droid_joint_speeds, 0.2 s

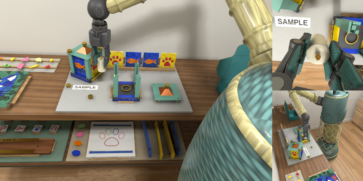R joints 126 27 52 100 120 67 -70, 749 -70 1047, 1 1 -100, -80 -59 -1, 36. Torso joints 637. Camera 102 356 1512, 53 -56 -64, -68 -73 7

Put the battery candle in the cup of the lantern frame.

[0.27, 0.40, 0.02, 0.46, -0.09, 0.15, -0.36, 0.77, 0.000]
